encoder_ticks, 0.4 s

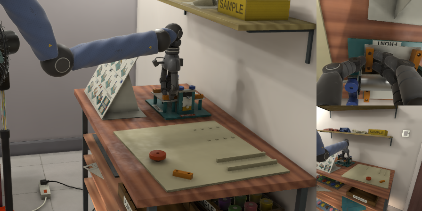R joints 26 7 27 75 -23 -102 -56, 820 -528 853, 2 2 -100, 63 77 3, 13, tips 0 -18 176, 15 17 178, -15 17 178. Torso joints 930. Base. Camera -1007 -1558 1464, 82 49 -30, 52 -85 4
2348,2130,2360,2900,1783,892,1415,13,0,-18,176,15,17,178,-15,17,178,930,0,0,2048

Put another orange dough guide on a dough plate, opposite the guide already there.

2347,2131,2358,2896,1783,898,1416,0,0,-17,176,15,16,178,-15,16,178,930,0,0,2048
